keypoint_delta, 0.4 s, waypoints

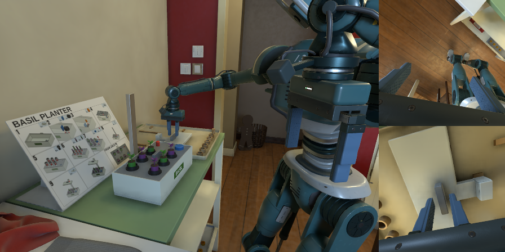R -80 384 1102, 0 100 -1, -96 0 29, 28. L 198 154 340, 0 100 1, -12 -1 99, 110. Base. Camera 447, 0 30 95, 100 0 0

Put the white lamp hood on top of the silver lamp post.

R501518500499500501499500501 L500500500
